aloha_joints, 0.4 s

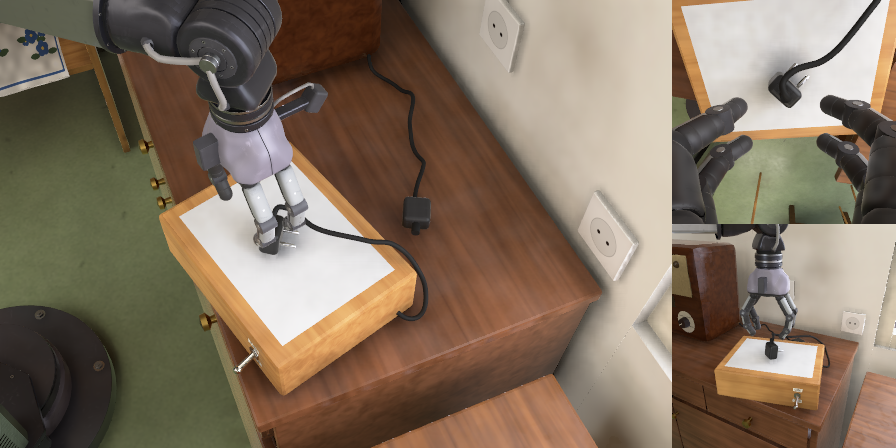R joints 87 108 108 0 -90 36, 90 -693 168, 0 0 -100, -54 -84 0, 58, tips 18 -37 147, 18 37 146, -18 37 146, -18 -37 146. Torso joints 944. Camera -339 -974 854, 53 23 -82, 39 -92 -1
[1.512, 0.108, 0.108, -0.002, -1.574, 0.625, 0.46, 0.018, -0.037, 0.147, 0.018, 0.037, 0.146, -0.018, 0.037, 0.146, -0.018, -0.037, 0.146, 0.944]

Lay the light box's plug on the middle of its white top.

[1.512, 0.108, 0.108, -0.002, -1.574, 0.625, 0.46, 0.018, -0.037, 0.147, 0.018, 0.038, 0.146, -0.018, 0.037, 0.146, -0.018, -0.037, 0.146, 0.955]
